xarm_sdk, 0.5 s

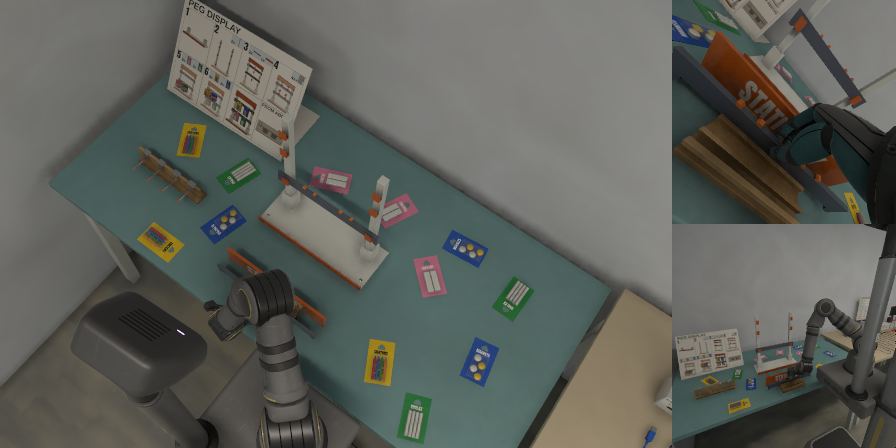R 302 280 807, 17 0 -99, 99 -1 17, 3, tips 13 32 104, 20 47 106, 5 47 105. Base. Camera -93 -154 2453, 37 23 -90, 59 -81 4
arm.set_servo_cartesian([302.2, 280.0, 807.4, 170.3, 0.1, 89.6])
arm.set_gripper_position(28)
arm.move_thumb(12.6, 31.9, 104.2)
arm.move_index(20.3, 47.0, 105.5)
arm.move_middle(4.5, 47.4, 104.6)
base.move(0.0, 0.0, 0.0)

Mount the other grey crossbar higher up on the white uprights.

arm.set_servo_cartesian([311.1, 281.0, 899.2, 170.4, 4.3, 89.4])
arm.set_gripper_position(0)
arm.move_thumb(14.9, 50.3, 96.3)
arm.move_index(17.8, 36.5, 101.0)
arm.move_middle(4.3, 39.8, 100.8)
base.move(0.1, 0.1, 0.0)
